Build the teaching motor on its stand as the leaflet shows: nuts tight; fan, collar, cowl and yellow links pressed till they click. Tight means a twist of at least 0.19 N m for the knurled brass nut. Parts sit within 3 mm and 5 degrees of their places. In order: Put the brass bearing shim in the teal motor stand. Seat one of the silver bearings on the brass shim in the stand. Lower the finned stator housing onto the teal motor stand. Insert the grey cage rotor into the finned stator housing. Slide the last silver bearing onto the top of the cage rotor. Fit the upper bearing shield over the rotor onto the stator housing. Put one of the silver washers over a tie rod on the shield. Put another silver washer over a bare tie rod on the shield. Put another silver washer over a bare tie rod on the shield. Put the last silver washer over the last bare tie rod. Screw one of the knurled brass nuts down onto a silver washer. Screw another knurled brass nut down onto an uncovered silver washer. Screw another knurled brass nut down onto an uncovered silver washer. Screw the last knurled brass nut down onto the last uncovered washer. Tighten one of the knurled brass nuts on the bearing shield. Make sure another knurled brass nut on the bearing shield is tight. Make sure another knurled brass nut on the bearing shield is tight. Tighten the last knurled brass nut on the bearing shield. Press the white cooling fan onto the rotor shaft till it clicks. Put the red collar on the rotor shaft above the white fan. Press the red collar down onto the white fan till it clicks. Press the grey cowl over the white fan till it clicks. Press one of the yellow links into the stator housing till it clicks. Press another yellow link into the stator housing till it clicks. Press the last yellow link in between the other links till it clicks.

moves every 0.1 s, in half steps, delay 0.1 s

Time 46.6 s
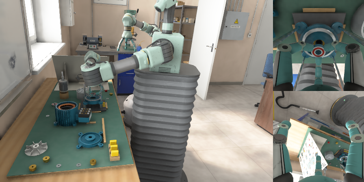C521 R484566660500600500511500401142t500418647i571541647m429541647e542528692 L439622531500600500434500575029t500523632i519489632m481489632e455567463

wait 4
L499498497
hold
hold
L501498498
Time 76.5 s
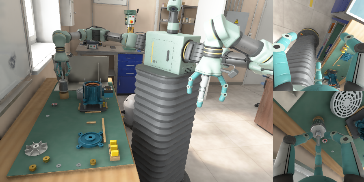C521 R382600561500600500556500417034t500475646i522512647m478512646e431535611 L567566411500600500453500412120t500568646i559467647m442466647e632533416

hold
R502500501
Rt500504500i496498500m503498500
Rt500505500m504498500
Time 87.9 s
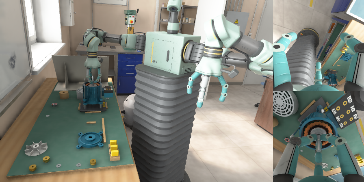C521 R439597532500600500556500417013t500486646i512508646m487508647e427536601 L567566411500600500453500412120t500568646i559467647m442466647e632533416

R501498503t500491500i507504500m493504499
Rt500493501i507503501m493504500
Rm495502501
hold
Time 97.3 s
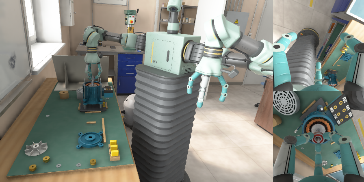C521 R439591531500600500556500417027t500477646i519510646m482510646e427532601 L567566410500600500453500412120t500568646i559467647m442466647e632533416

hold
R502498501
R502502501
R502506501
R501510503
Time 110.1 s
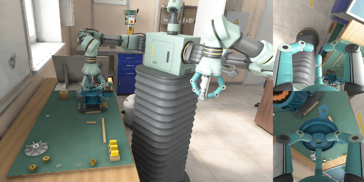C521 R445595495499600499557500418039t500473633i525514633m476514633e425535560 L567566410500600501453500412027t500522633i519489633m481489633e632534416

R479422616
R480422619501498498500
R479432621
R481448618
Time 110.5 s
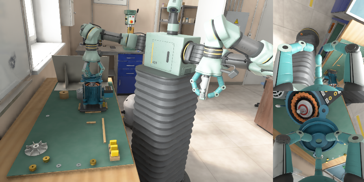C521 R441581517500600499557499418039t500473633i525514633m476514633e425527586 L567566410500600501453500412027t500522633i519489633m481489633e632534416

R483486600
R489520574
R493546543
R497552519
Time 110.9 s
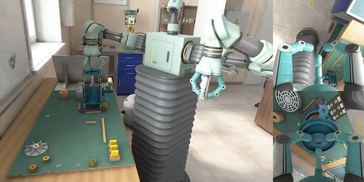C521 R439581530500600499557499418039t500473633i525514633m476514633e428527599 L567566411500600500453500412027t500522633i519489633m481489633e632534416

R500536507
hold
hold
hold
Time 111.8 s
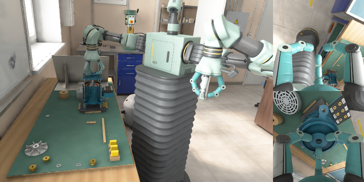C521 R438587532500600500557500418039t500474633i525514633m476515633e428532601 L567566411500600500453500412027t500522633i519489633m481489633e632534416

R503526502
R502524504
R501516503
R501504503
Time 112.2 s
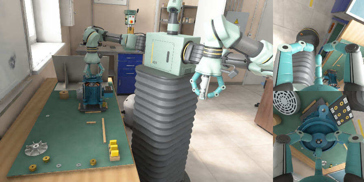C521 R439591532500600500557500418039t500474633i525514633m476515633e427534601 L567566411500600500453500412027t500522633i519489633m481489633e632534416

hold
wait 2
R502500501
R502504501
R502508501
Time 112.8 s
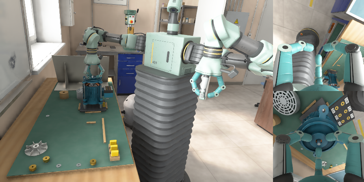C521 R439593532500600500557500418039t500474633i525514633m476515633e427534601 L567566411500600500453500412027t500522633i519489633m481489633e632534416

R501508503
R501508503i477491485
R501508503
R503508502
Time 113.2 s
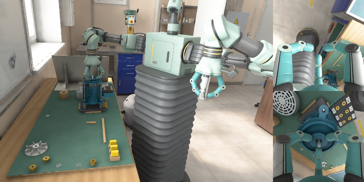C521 R438595532500600500557500418039t500474633i525514633m476515633e427535601 L567566411500600500453500412027t500522633i519489633m481489633e632534416

R503508502
R502508501
R501508503
R501508503
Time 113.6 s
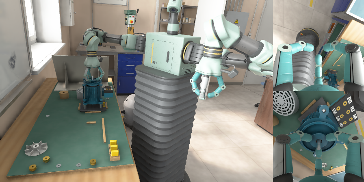C521 R439597532500600500558500418039t500474633i525515633m476515633e427536601 L567566411500600500453500412027t500522633i519489633m481489633e632534416

R501508503
R502504501
hold
hold
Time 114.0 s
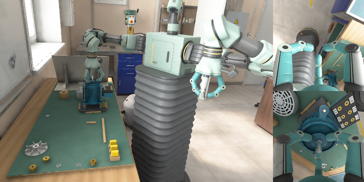C521 R439598532500600500558500418040t500474633i525515633m476514633e427537601 L567566411500600500453500412027t500522633i519489633m481489633e632534416

R502500501t500510494i482492489m518492489
Rt500504498i493497497m507497497
Rt500499500i501500500m499500500
Rt500498500i502501500m498501500
Rt500496500i503502500m497502500
Rt500495500i504503502m496503501
Rt500494502i504502503m495503503
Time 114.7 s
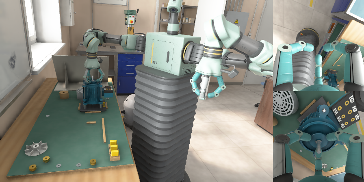C521 R439599532500600500557500418045t500471633i527516633m474515633e427537601 L567566411500600500453500412027t500522633i519489633m481489633e632534416

Rt500496502m497502502
R502494504
R501480503e501482496
R501460503e502472494
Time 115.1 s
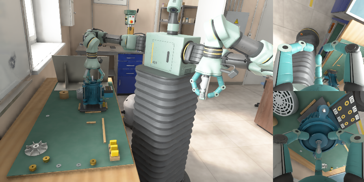C521 R439598532500600500558500418053t500466635i530517636m470518636e427537601 L567566411500600500453500412027t500522633i519489633m481489633e632534416

R502438501e502466494
R502426501
R502426501
R501438503
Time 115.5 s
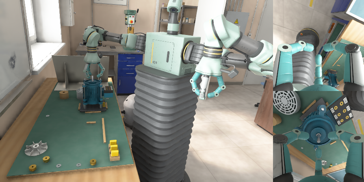C521 R439589532500600500557500418053t500466635i530517636m470518636e428532601 L567566411500600500453500412027t500522633i519489633m481489633e632534416

R502458504
hold
hold
hold
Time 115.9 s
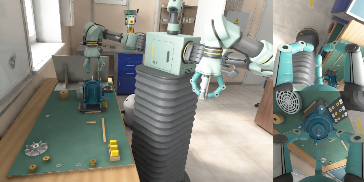C521 R439582532500600500558500418053t500466635i530517636m470518636e428529601 L567566411500600500453500412027t500522633i519489633m481489633e632534416

hold
hold
hold
R500500500
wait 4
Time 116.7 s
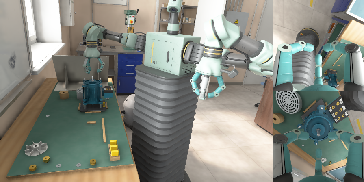C521 R439583531500600500557500418053t500466635i530517636m470518636e428529601 L567566411500600500453500412027t500522633i519489633m481489633e632534416

B500501496
B500502489
B500504481
B499505473
B499507464
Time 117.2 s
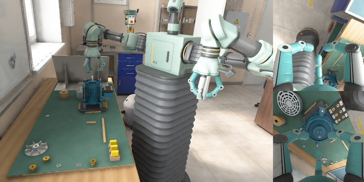C521 R439583535500600500555500416053t500466635i530517636m470518636e432529606 L563566410500600500449500414027t500522633i519489633m481489633e627534412

B499508456
B499510449
B499511443
B499513437
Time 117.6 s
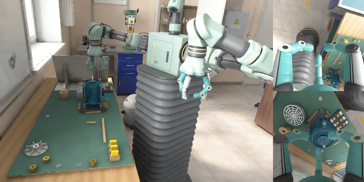C521 R442583548500600500543500410053t500466635i530517636m470518636e445529621 L549566408500600500439500421027t500522633i519489633m481489633e611534401

B500514431
B500515425
B499515421
B499516417
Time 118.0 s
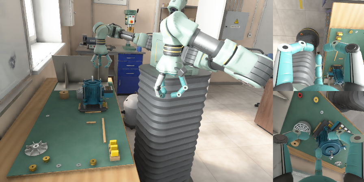C521 R448582564500600500527500404053t500466635i530517636m470518636e460529634 L529566408500600500426500432027t500522633i519489633m481489633e592534392

B499516414
B499517412
B499517411
B500518410
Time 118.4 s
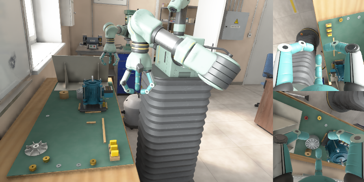C521 R463583588500600500501500400053t500466635i530517636m470518636e498529653 L499566416500600500411500455027t500522633i519489633m481489633e551534382

B500518410
B499517412
B499517414
B499516416
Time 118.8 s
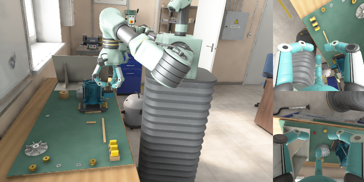C521 R481583605500600500476500403053t500466635i530517636m470518636e531529659 L474566429500600500402501478027t500522633i519489633m481489633e516534384

B499516419
B499515423
B499514428
B500513433
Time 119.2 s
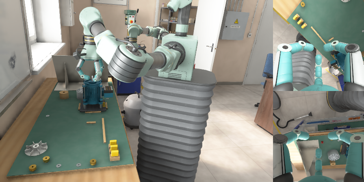C521 R500583615500600500457500410053t500466635i530517636m470518636e555529659 L457566444500600500400500498027t500522633i519489633m481489633e493534390

B500512440
B499511446
B499509453
B499507460
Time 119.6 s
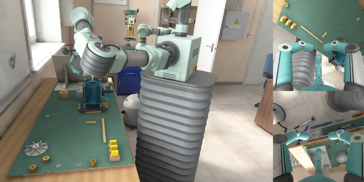C521 R518583622500600500440500420053t500466635i530517636m470518636e583529653 L444566462501600500401501517027t500522633i519489633m481489633e467533403

B500506468
B500505477
B500503485
hold
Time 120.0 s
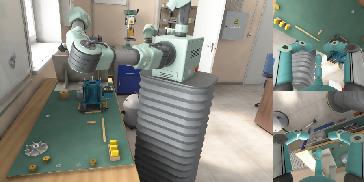C521 R527582623500600500434500425053t500466635i530517636m470518636e592529650 L439566470500600500403500525027t500522633i519489633m481489633e459533409

hold
hold
R519488508 L488514507500488500500 B500500500
R537478517 L471534511500476500500
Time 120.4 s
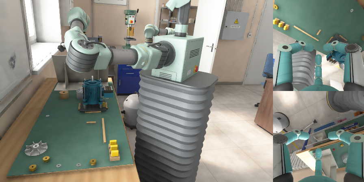C521 R527583623500600500433500425053t500466635i530517636m470518636e593529650 L439566471500600500403500526027t500522633i519489633m481489633e459534409

R559464530 L448562520500466500500
R572456539 L434576526500462500500
R585448545 L424588531500462500500
R590446549 L418592532499462502500
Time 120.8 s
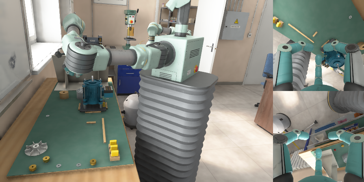C521 R537577629500600500433500425053t500466635i530517636m470518636e606528648 L430576474501600500400501507027t500522633i519489633m481489633e455537413

R588448545 L416596532501464503500
R579454541 L416598532501464503500
R563462532 L416598532501462503500
R549470524 L414598534501462503500
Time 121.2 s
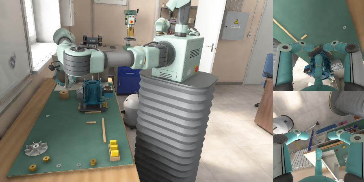C521 R549569636499600499433499425053t500466635i530517636m470518636e617529645 L417591479501600500401501488027t500522633i519489633m481489633e451542418

R530482513 L414596534501462503500
L414596534501464503500
R504496501 L416596532502462501500
L416596532501462503500
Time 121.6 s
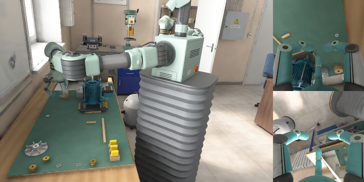C521 R556566639500600499433499425053t500466635i530517636m470518636e622530643 L400610486501600500407501464027t500522633i519489633m481489633e444552433

L419592530499462502500
L426584527499464502500
L441566523499464502500
L454548518501466503500
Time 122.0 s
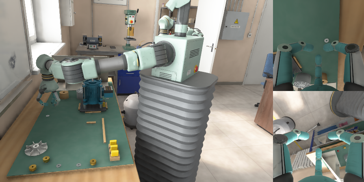C521 R555566639500600500433500425053t500466635i530517636m470518636e622530643 L388624491501600500416501447027t500522633i519489633m481489633e440558444

L473526511501474503500
hold
hold
hold
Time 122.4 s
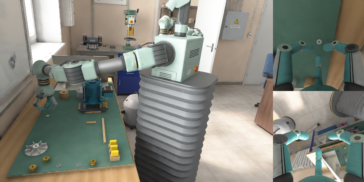C521 R555566639500600500433500425053t500466635i530517636m470518636e622530643 L382631493501600500425500433027t500522633i519489633m481489633e439562453

hold
hold
L501512498
L502528497
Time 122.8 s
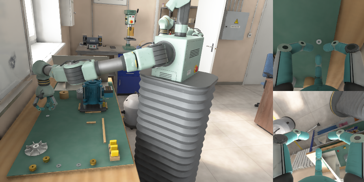C521 R556566639500600500433500425053t500466635i530517636m470518636e622530643 L382631493500600500425500433027t500522633i519489633m481489633e439562453

L502544497
L502550497
L501546498
L501538498
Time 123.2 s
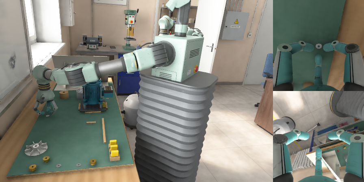C521 R556566639500600500433500425053t500466635i530517636m470518636e622530643 L382638493500600500425500433027t500522633i519489633m481489633e440565454

L501522498
hold
hold
hold
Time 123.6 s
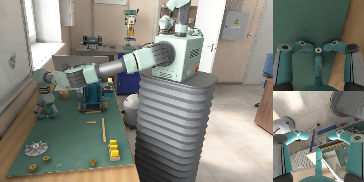C521 R556566639500600500433500425053t500466635i530517636m470518636e622530643 L382642493500600500426500433027t500522632i519489632m482489632e440568456

hold
Lt500495500i496502500m504502500
hold
L504500498t500495500i496502500
Lt500496500i496502500m504502500
Li496502500m504502500
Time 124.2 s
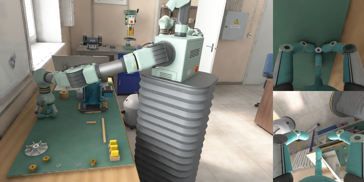C521 R556566639500600500433500425053t500466635i530517636m470518636e622530643 L381642493500600500426500433020t500517632i516491632m485491632e440568456

Lt500497500i496502500m504502500
Lt500496500i496503500m504502500
Lt500496500i496503500m504502500
Lt500500499i499501499m501501499
